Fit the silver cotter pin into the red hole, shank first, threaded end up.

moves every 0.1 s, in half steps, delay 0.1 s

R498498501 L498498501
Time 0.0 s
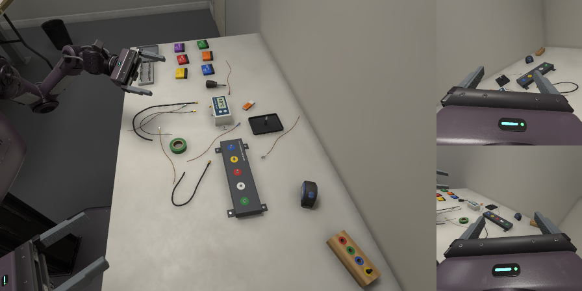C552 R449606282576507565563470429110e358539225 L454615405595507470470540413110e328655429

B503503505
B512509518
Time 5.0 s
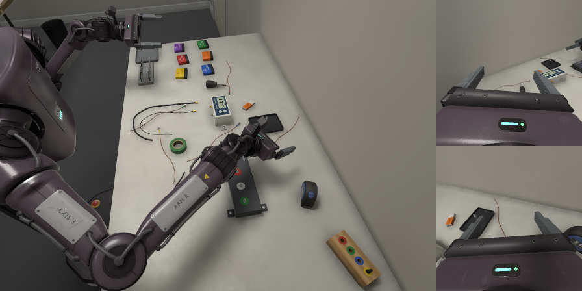C552 R549657379572543554559502419110e453625276 L448615474600507505502540408110e320655453

R478510585491488511500
R477508575491490510500
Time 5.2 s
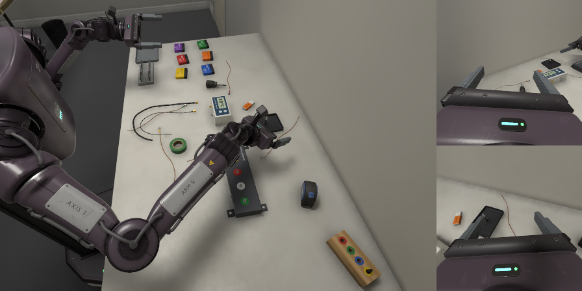C552 R547658389568548555562502422110e457627284 L448615474600507505502540408110e320655453

R476502567492490507500
R477498558494492506500
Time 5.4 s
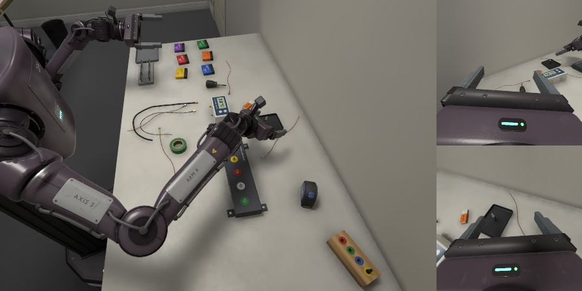C552 R545659398564552556565501424110e460627291 L448615474600507505502540408110e320655453

R481498549495492504500e511506545
R483498537495494504500e506506538
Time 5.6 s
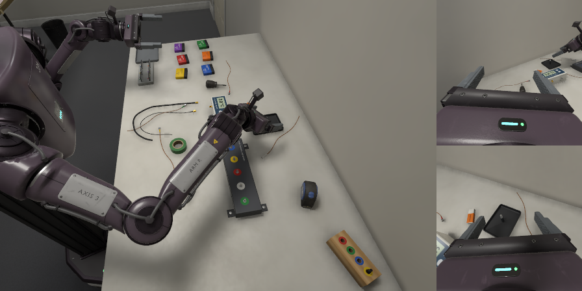C552 R543659404561555557567501426110e462627296 L448615474600507505502540408110e320655453

R486498526497496503500
R490496514498498501500
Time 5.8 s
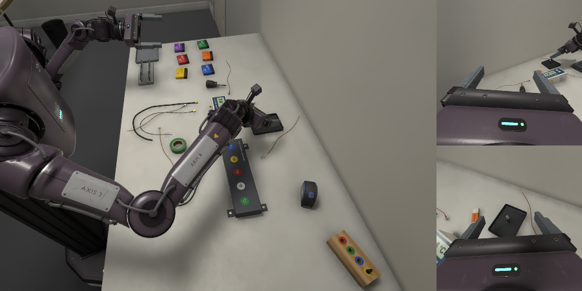C552 R541659408559557557569500428110e463628300 L448615474600507505502540408110e320655453

R495500504
R498498501500498500500
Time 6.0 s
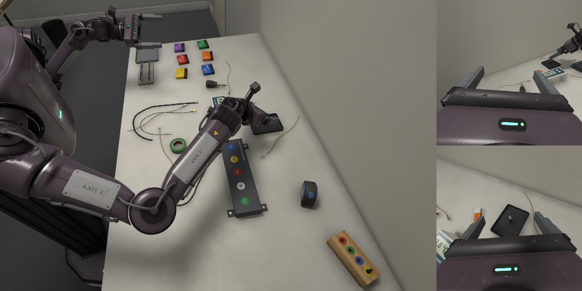C552 R540659409559557557569500428110e463628302 L447615474600507505502540408110e320655453

hold
hold
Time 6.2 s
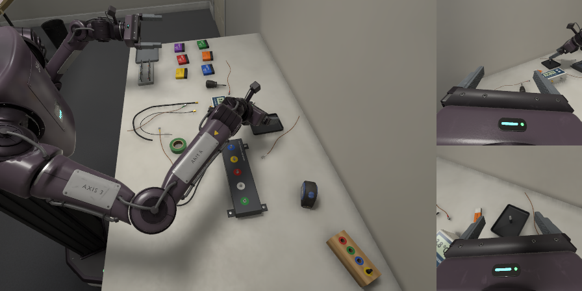C552 R540659409559557557570500428110e463628302 L447615474600507505502540408110e320655453

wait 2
R497498497
hold
R497498497
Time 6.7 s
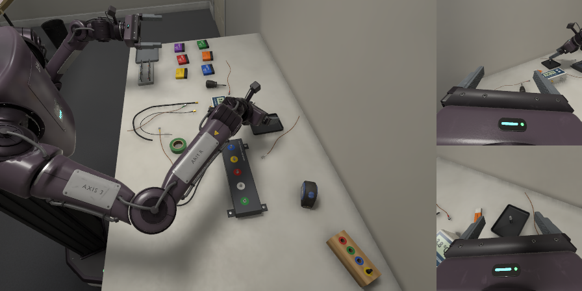C552 R540659409559557557570500428110e463628302 L448615474600507505502540408110e320655453

hold
hold
R510508509500500500460
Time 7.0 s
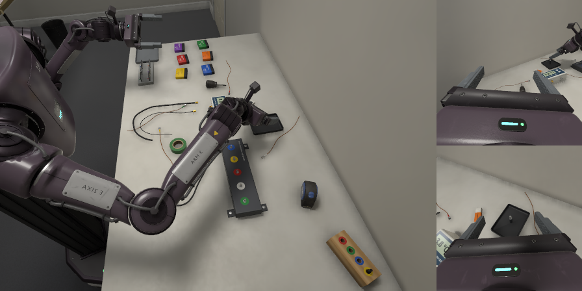C552 R540659409559557557570500428110e463628302 L448615474600507505502540408110e320655453

R522518520500500500460
R525524523500500500460
